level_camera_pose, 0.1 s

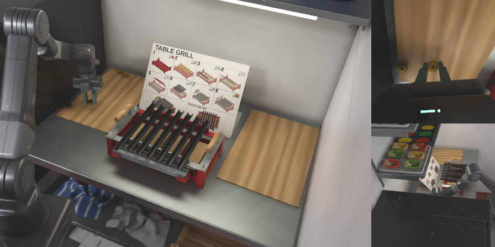R -350 933 1288, 0 100 1, 99 0 -14, 27. Base. Camera 982, 4 62 78, 100 -6 0
R412733572500600501599500486027 B500500500

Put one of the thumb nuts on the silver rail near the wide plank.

R414721571500600500600500497001
